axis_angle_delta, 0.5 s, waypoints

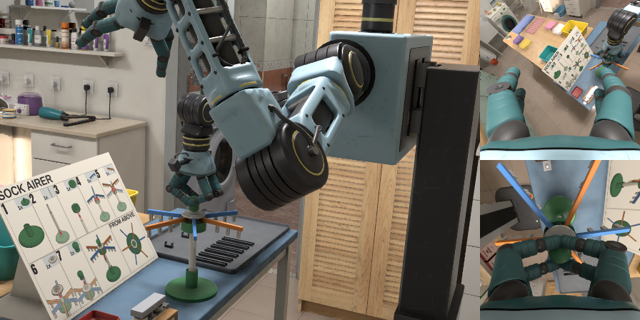R 409 56 201, 1 0 -100, 100 -9 1, 0, tips 19 -5 108, 19 6 108, -19 5 108, -19 -5 107. L 367 380 562, 68 -47 -56, -71 -62 -33, 112, tips 19 66 131, 19 -66 131, -19 -66 131, -19 66 131. Base. Camera -215 1207 614, 40 -89 -22, -91 -42 5

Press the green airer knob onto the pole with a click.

right position: 0.0 0.0 0.0; gripper: 2.9; thumb: 0.0 -2.1 0.3; index: 0.0 1.7 0.3; middle: 0.0 1.9 0.3; ring: 0.0 -2.1 0.4
left position: 0.0 0.0 0.0
base: 0.0 0.0 0.0
